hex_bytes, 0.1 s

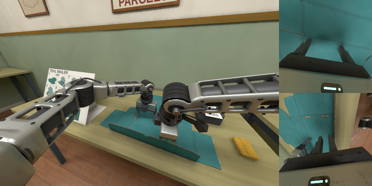R 102 310 262, 7 94 32, -23 33 -91, 19. L 40 396 442, 1 100 1, 92 0 -39, 91. Base. Camera 411, 0 46 89, 100 0 0

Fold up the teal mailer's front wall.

8B88E27C67507C876FE948008008008008008002C3800800800
